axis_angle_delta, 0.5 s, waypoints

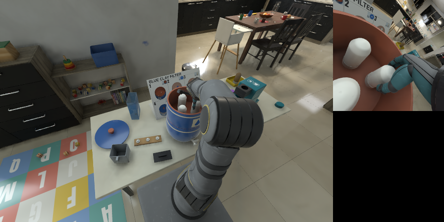R 409 -246 259, -2 1 -100, 52 -86 -2, 52, tips 13 7 104, 18 71 105, 4 72 105. Base. Head -25 48. Camera 10 125 778, 61 -28 -74, -42 -91 0

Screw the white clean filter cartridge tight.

position: 0.1 -0.2 0.2; rotation: 0.00 -0.03 1.00 42.5; gripper: 5.1; thumb: 0.0 0.0 0.0; index: 0.0 0.0 0.0; middle: 0.0 -0.1 0.0
base: 0.0 0.0 0.0
